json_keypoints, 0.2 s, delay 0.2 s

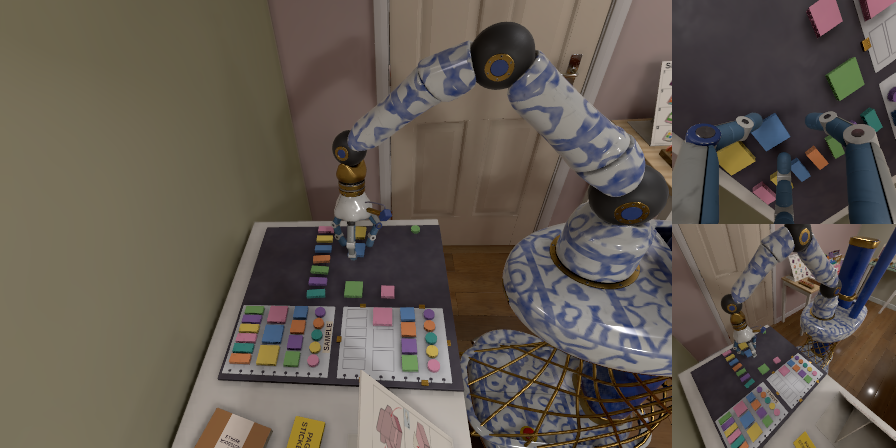R 558 -75 44, 1 20 -98, 90 43 10, 57, tips 0 -37 147, 31 18 147, -32 18 147. Base. Camera 473 565 715, 14 -72 -68, -99 -9 -11
{"arm": {"points": [556.6, -98.8, 161.9, 523.8, -91.5, 40.5, 592.5, -58.4, 48.2], "thumb": [0.0, -36.6, 146.7], "index": [31.2, 17.8, 146.9], "middle": [-31.5, 18.4, 146.6]}, "base": [0.0, 0.0, 0.000]}

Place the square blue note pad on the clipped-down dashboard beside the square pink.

{"arm": {"points": [558.0, -99.2, 153.4, 525.2, -91.7, 31.9, 594.4, -59.0, 39.6], "index": [31.0, 17.8, 146.9], "middle": [-31.7, 18.4, 146.5]}, "base": [0.0, 0.2, 0.000]}
